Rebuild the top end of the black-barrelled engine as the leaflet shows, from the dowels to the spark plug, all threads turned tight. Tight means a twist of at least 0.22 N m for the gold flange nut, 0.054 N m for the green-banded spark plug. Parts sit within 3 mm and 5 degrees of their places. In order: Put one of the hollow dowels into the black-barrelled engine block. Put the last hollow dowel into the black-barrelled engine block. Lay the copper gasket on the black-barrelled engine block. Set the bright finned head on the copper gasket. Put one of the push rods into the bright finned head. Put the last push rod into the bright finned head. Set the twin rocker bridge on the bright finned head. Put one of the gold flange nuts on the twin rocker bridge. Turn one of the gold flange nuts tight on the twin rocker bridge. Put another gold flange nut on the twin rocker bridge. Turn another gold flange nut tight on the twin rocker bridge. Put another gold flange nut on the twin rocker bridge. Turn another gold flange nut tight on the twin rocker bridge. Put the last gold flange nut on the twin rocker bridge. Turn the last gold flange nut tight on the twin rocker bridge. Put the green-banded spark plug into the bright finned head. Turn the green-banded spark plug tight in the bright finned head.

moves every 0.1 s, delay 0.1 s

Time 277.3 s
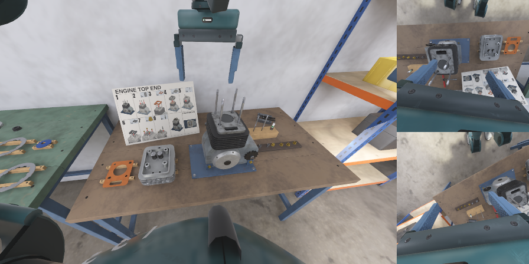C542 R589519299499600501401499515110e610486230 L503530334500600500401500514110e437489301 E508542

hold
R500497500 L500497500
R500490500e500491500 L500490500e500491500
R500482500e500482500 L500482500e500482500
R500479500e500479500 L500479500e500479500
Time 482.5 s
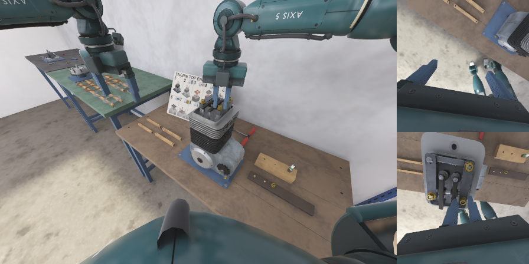C543 R517559344499600499599501483021e580501304 L438551347500600500594500465110e400501282 E493543

R500500499499441500500
R500500500500441501500
R500500500500442501500
R500500500500441500500e501508504
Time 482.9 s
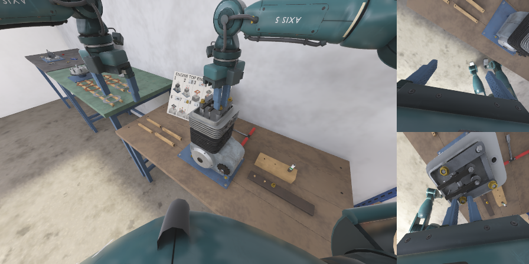C543 R517559344499600499575501566021e581506306 L438551347500600500594500465110e400501282 E493543

R500500500499441500500
R500500500499441500500
R501501500500442500500
R501500500500442500500e502507502
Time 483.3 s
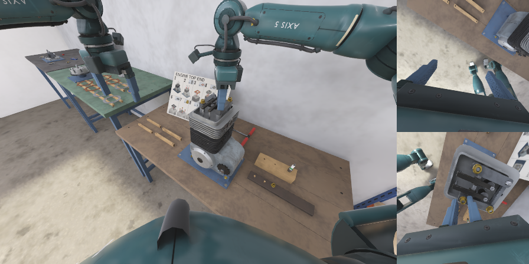C543 R517559344499600499495501600021e582510308 L438551347500600500594500465110e400501282 E493543

R500500500499441500500
R500500500499440500500
R500501500500441500500e501507502
R500500501500441500500
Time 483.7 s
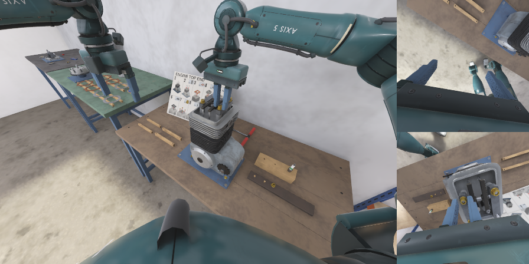C543 R517559344500600499419500559021e582514309 L438551347500600500594500465110e400501282 E493543

R500500500499442500500
R500500500499441500500
R500500500500441500500e500505502
R500500500500446500479
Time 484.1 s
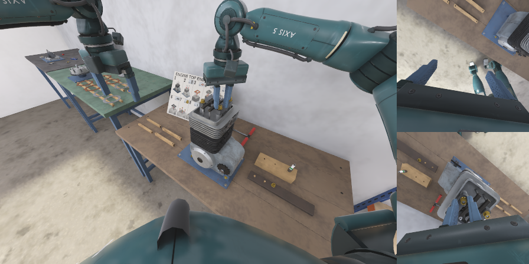C543 R518559344500600499404499473021e583518310 L438551347500600500594500465110e400501282 E493543

R500500500500467500500
R500501501500488500500
R500500501500498500500
hold
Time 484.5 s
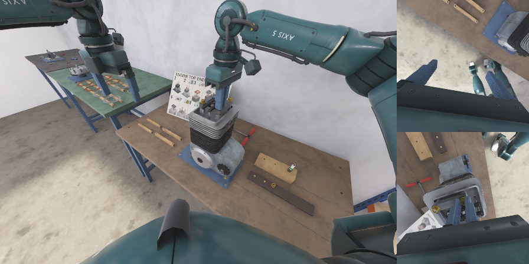C543 R517560344499600499431499428011e583519311 L438551347500600500594500465110e400501282 E493543

hold
R500500501500525500500
R500500501500550500500e500494498
R501500501500558500500
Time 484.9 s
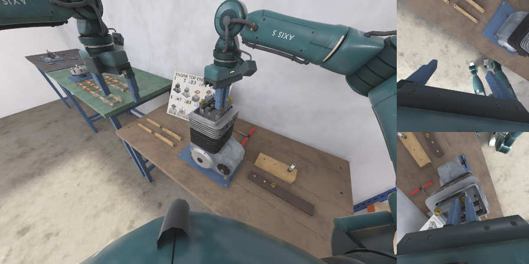C543 R517560344499600499415499448011e583519311 L438551347500600500594500465110e400501282 E493543

R501500501501559500500
R501500501501560500500e500490497
R501500501500560499500
R501500501500560499500
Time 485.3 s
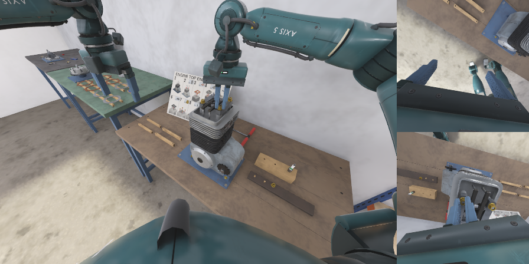C543 R517560344499600499406499533011e583516309 L438551347500600500594500465110e400501282 E493543

R502500501501560499500e500490496
R502500500501560499500
R502500500501560499500
R502500500500560499500
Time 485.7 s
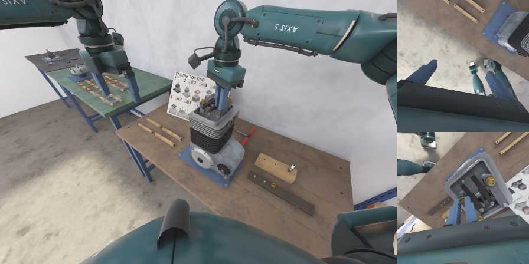C543 R517560344499600499467501594011e583512308 L438551347500600500594500465110e400501282 E493543

R502500500500560499500e498488495
R502500499500559499500
R502500499500559499500
R502500499500560499500
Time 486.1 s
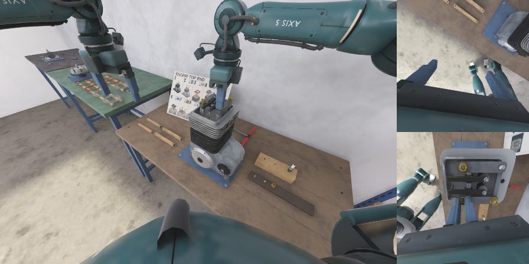C543 R517559344498600499552502585011e582508306 L438551347500600500594500465110e400501282 E493543

R501500499500560499500e496488496
R501500499500560499500
R501500499500559499500
R501500499500559499500e495487494
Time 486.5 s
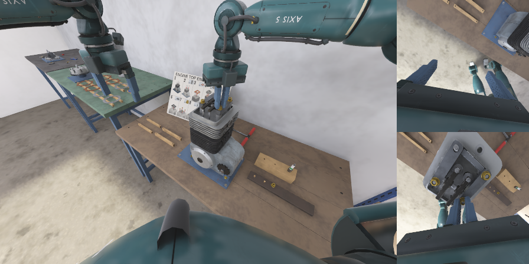C543 R517560345498600499599502512011e581504305 L438551347500600500594500465110e400501282 E493543

R501500499500559499500
R501500499500559499500
R500500499499558499500
R500500499499558499500e491486494
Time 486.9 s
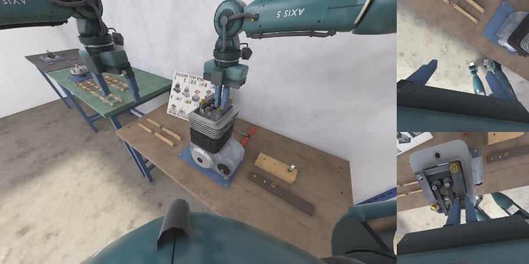C543 R517559345499600500571501430011e579499302 L438551347500600500594500465110e400501282 E493543

R500500499500559499500
R500500500500559499500
R500500500500554499500
R500500500500535499500
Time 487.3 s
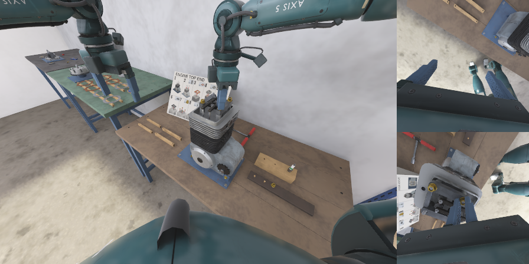C543 R517559344499600499493499400011e576493299 L438551347500600500594500465110e400501282 E493543

R500500500500500500500
hold
hold
hold
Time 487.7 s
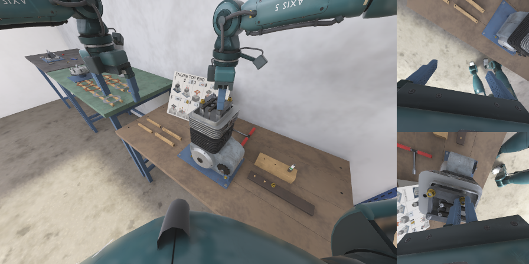C543 R517559344499600499483499401011e575492299 L438551347500600500594500465110e400501282 E493543

hold
R500500500500500500511
hold
hold
hold
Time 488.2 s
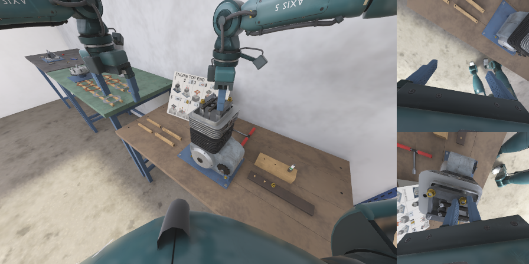C543 R517559344499600499483499401022e575492299 L438551347500600500594500465110e400501282 E493543

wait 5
R500501500
hold
hold
R500498499
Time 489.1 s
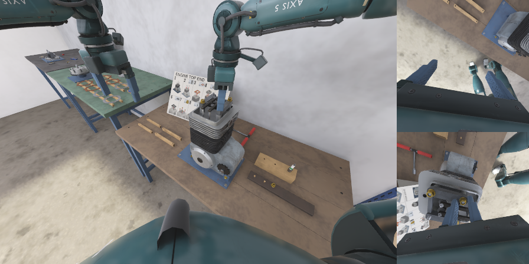C543 R517560344499600499483499401022e575492299 L438551347500600500594500465110e400501282 E493543

R502490499500499500500
R507482497500496500500
R520483492500488500500
R534491486500480500500
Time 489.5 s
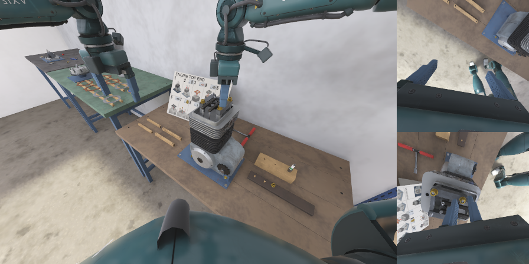C543 R520555343499600499489499401022e577491297 L438551347500600500594500465110e400501282 E493543

R545506481500472500500
R551520479499465499500
R549530479499460499500
R544535481499458500500e547538485
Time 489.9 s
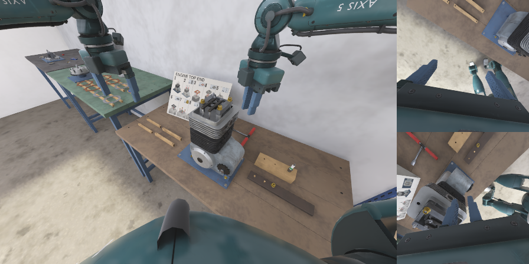C543 R539559334500600499534499406022e596496290 L438551347500600500594500465110e400501282 E493543

R539537484499457500500
R534537486500456499500
R529537487500455499500
R526537489499455500500e522534485
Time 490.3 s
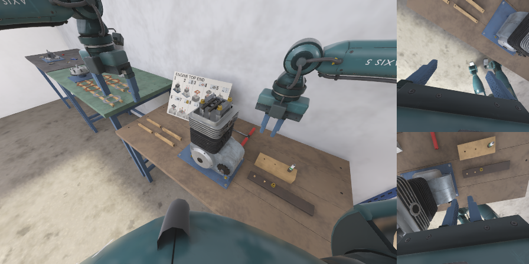C543 R556576327500600500585500447022e614512283 L438551347500600500594500465110e400501282 E493543

R526540490499455500500
R525542490500455500500
R523545490500455500500
R522549490499455500500e512528483
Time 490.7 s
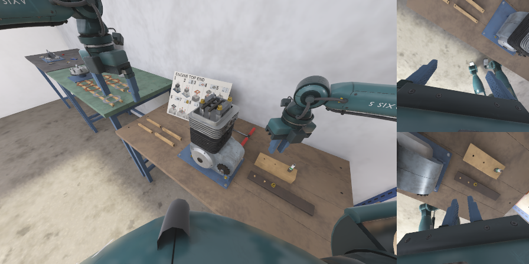C543 R567594322500600500599500513022e622526275 L438551347500600500594500465110e400501282 E493543

R522553491499457500500e509528486
R521555492500460500500e507521488
R518556492500464500500e504515494
R515553493500470500500e501512499
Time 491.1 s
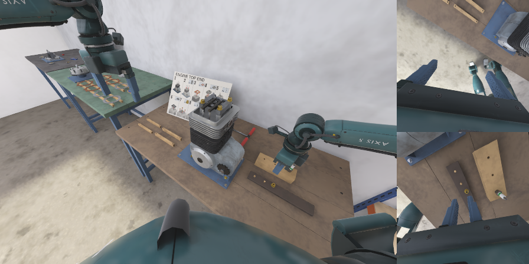C543 R577618317500600499572500570022e626537269 L438551347500600500594500465110e400501282 E493543

R511541495500478500500e500511500 Le500502500
R507527497500486501500
R503514498500493501500
R501503500501498500500
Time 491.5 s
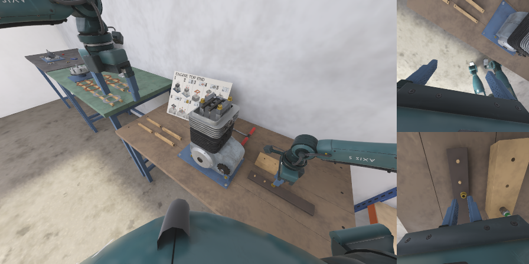C543 R581634315500600499548501587022e626541269 L438550347500600500594500465110e400501282 E493543

hold
hold
R500507500500501500500
R500513501
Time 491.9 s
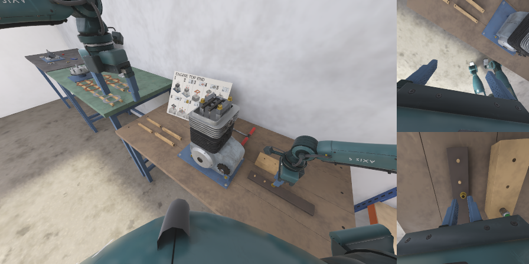C543 R581634315500600500548500588022e627542269 L438550347500600500594500465110e400501282 E493543

R500515501500501500500
R500513501500501500500
R500510500
R500506500
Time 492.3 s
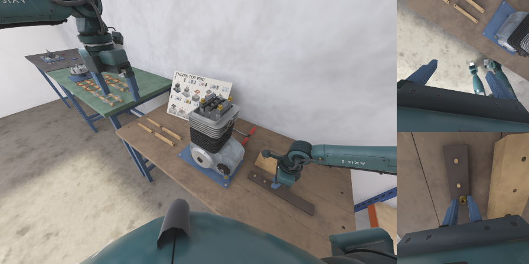C543 R581640315500600500549500587022e625543272 L438550347500600500594500465110e400501282 E493543

R500503500
hold
hold
R500500500500500500486
hold
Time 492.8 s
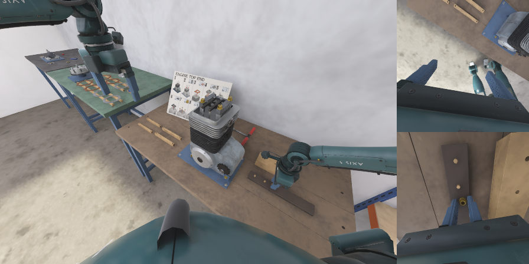C543 R581642315500600500549500587022e625543273 L438550347500600500594500465110e400501282 E493543

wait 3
R500500500500500500495
hold
hold
R500488500500498500500
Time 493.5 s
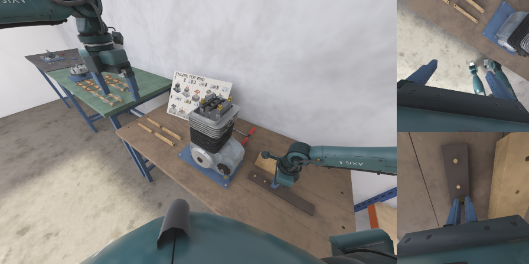C543 R581642315500600500549500587011e625543273 L438550347500600500594500465110e400501282 E493543

R499474500500495500500
R498458502500489500500
R496445505500481499500
R491438507499475499500
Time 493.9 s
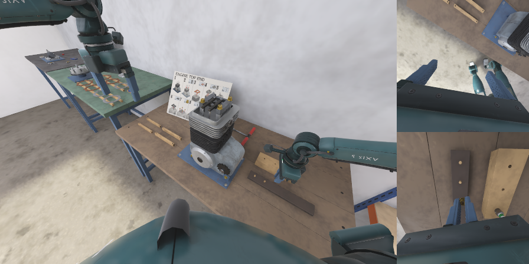C543 R581628316500600500538500593011e627541268 L438550347500600500594500465110e400501282 E493543

R487436510499471499500
R483437513499467499500e495484512
R478438516499463499500
R474440520499459500500
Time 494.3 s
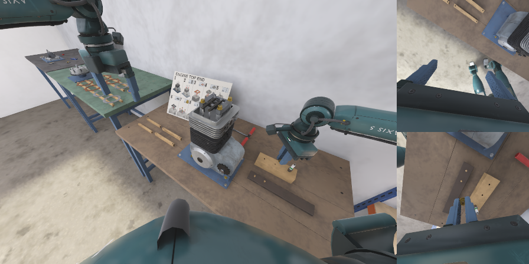C543 R574600321500600500492500600011e627537268 L438551347500600500594500465110e400501282 E493543

R472444522499457500500
R469445524499455500500
R466449525499454500500e472472535
R463452527500453500500e467471535
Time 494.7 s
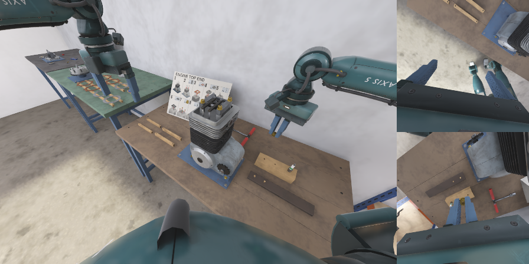C543 R561575331499600500432500574011e619528281 L438551347500600500594500465110e400501282 E493543

R461455529500455500500
R459460531500458500500
R456464534500461500500
R452470536500464500500
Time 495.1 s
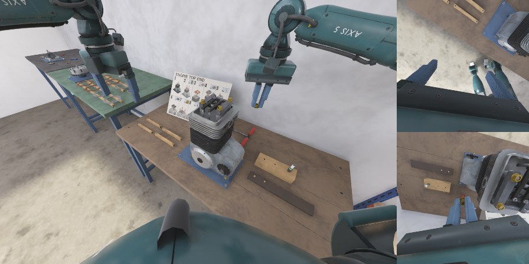C543 R544556345499600500401499516011e603517297 L438551347500600500594500465110e400501282 E493543

R450478537499468500500
R450490538500472500500
R453502536500476501500
R464509528501482501500
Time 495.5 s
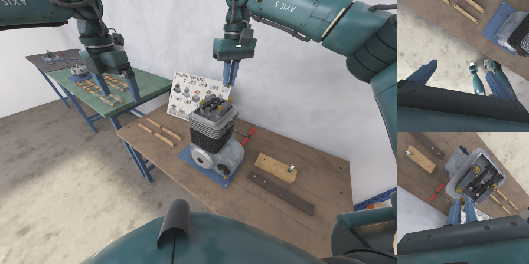C543 R523548362499600498405499469011e577512310 L438551347500600500594500465110e400501282 E493543

R477512519501489500500
R491508510501495500500
hold
hold
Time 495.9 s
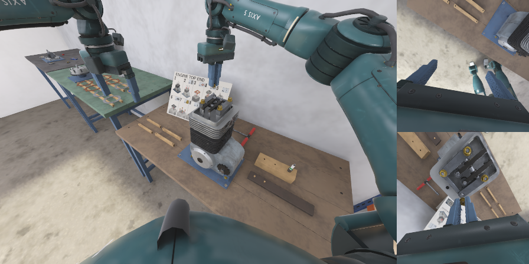C543 R514552369499600499410499456011e562514314 L438551347500600500594500465110e400501282 E493543

R500500500
R500501500
R500506500
R501510500501500500500
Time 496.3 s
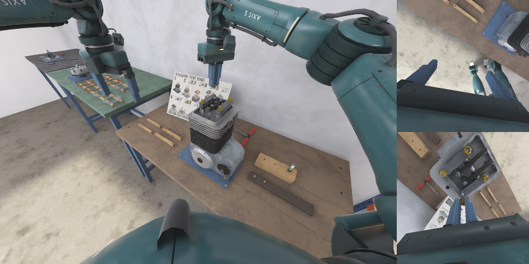C543 R514552369499600499410499456011e562514314 L438551347500600500594500465110e400501282 E493543

R501512500
R501512500
R501510501
R501506500
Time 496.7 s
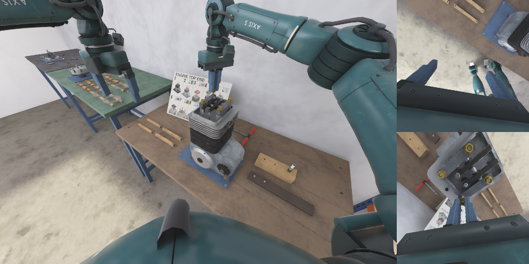C543 R514558369499600500410499456011e564517315 L438551347500600500594500465110e400501282 E493543

R500504500e500498499
R500504500
hold
hold
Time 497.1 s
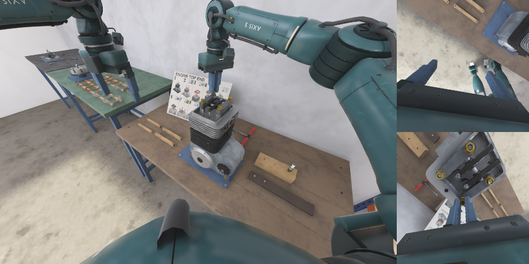C543 R515558369499600500410499456011e565516315 L438551347500600500594500465110e400501282 E493543

hold
R500502500500525500500
R499501500500549500500
R499501500500558500500
R499501500500559500500
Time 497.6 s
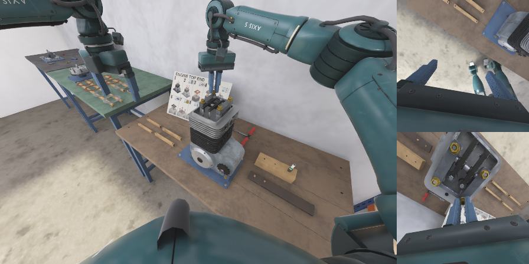C543 R515558369499600500400499490011e565516314 L438551347500600500594500465110e400501282 E493543

R499501500500559500500
R499501501500559500500
R499501501500559500500e498493498
R499502501500559500500
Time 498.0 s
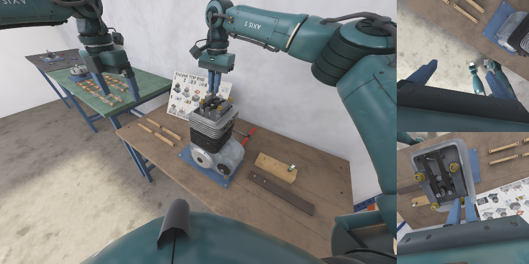C543 R514558369499600500431499572011e564515314 L438551347500600500594500465110e400501282 E493543

R500502501500558500500
R500502500500558500500
R500502500500559500500
R500502500500559500500
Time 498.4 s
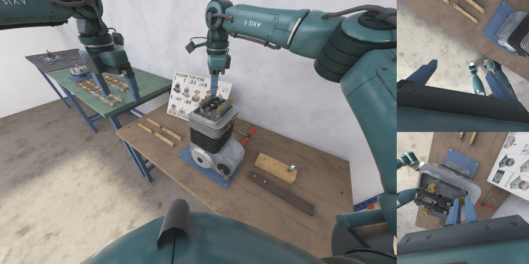C543 R514559369499600500513500599011e564512313 L438551347500600500594500465110e400501282 E493543

R500502500500558500500e497493499
R500502500499559500500
R500502500500558500500
R500502500500559499500
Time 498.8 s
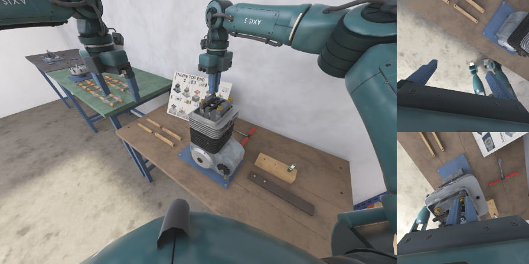C543 R514559369499600500585501552011e563510312 L438551347500600500594500465110e400501282 E493543

R500502500499559499500
R500502499500558500500
R500502499500558500500e498492497
R500502499499559499500
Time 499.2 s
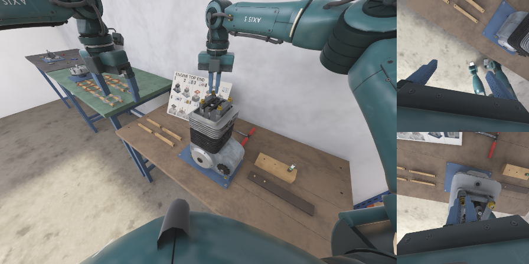C543 R515559369499600500594501466011e563508312 L438551347500600500594500465110e400501282 E493543

R500502499499559499500
R500503499500559500500
R500503499500559499500
R500503499499554499500
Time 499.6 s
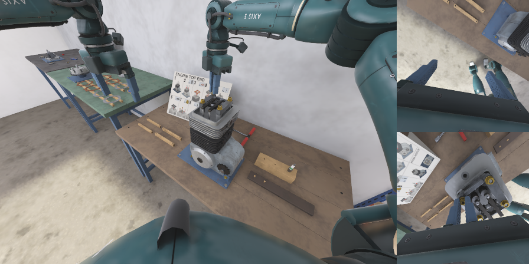C543 R515559369499600500532501405011e562504310 L438551347500600500594500465110e400501282 E493543

R500503499499535500500
hold
hold
hold
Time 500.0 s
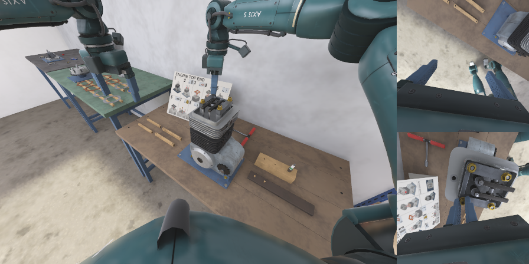C543 R515559369499600500480500402011e560503309 L438551347500600500594500465110e400501282 E493543

R500500500500500500500
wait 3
R500500500500500500510
hold
hold
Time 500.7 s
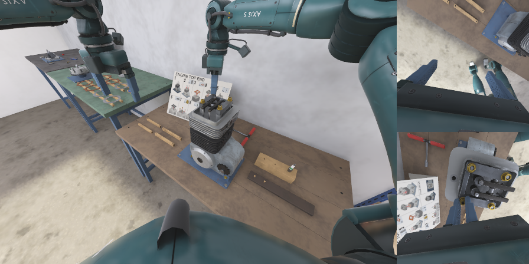C543 R515559369499600500479500402016e560503309 L438551347500600500594500465110e400501282 E493543

hold
R500500500500490500500
R500499501499467500500
R499499501499449500500
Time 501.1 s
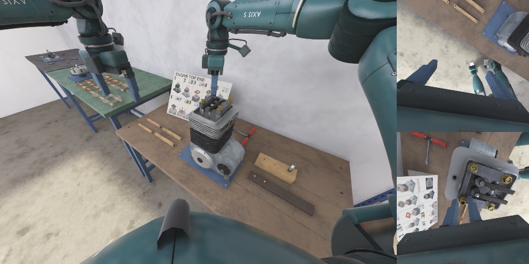C543 R515558369499600500492500400021e561503309 L438551347500600500594500465110e400501282 E493543

R499500501500442500500
R500500500500441500500
R500500499500442501500
R500500500500442501500
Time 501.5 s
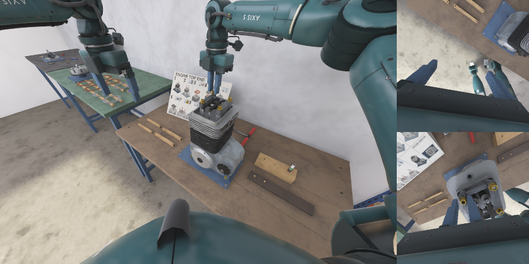C543 R514558369499600500571500430021e561506311 L438551347500600500594500465110e400501282 E493543

R500500500500441500500
R499500500500441500500e501503501
R500500499500441500500
R500500499500442500500
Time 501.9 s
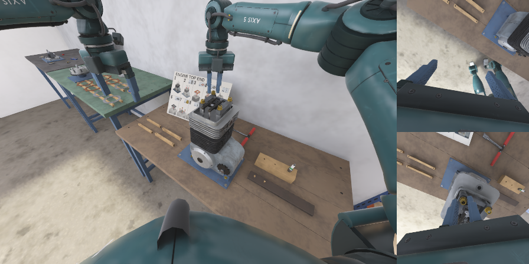C543 R514559369499600500599501512021e563509312 L438551347500600500594500465110e400501282 E493543

R500500500500442501500
R500500500500441501500
R501500500500441500500
R501500500500441500500
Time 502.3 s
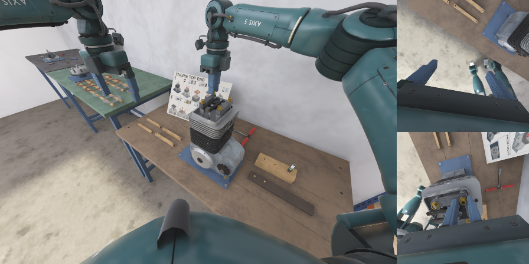C543 R514559369499600500553501585021e564512313 L438551347500600500594500465110e400501282 E493543

R500500500500441500500
R500501500500441500500e499502501
R500500500500442500500
R500499500500441500500
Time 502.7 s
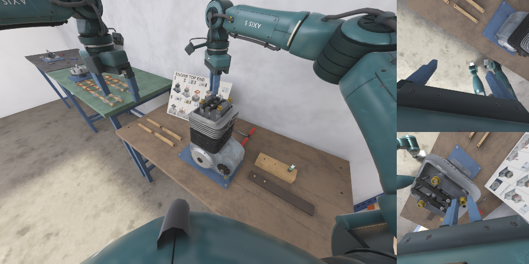C543 R515558369499600500467500594021e564513314 L438551347500600500594500465110e400501282 E493543

R501500500500441500500
R500501501499442500500
R500501501500442500500
R499500500500441500500
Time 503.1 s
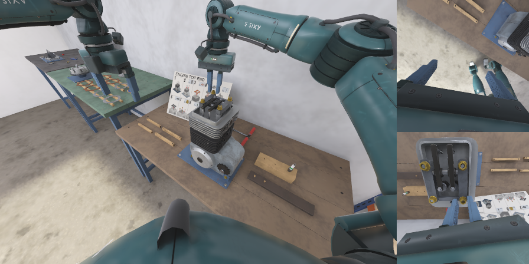C543 R515558369499600500406499533021e564515314 L438551347500600500594500465110e400501282 E493543

R500500500500441500500
R500500500500451500487
R500500500500474500500
hold
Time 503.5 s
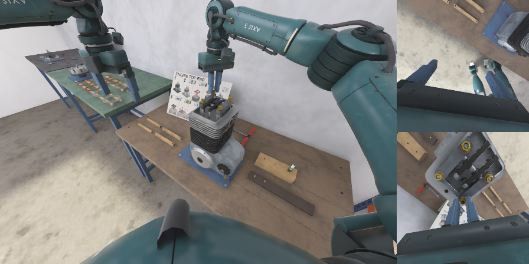C543 R515558369499600500409499458012e565517315 L438551347500600500594500465110e400501282 E493543

hold
R500500500500509500500e499496500
R500500500500532500496
R500500500500551500500
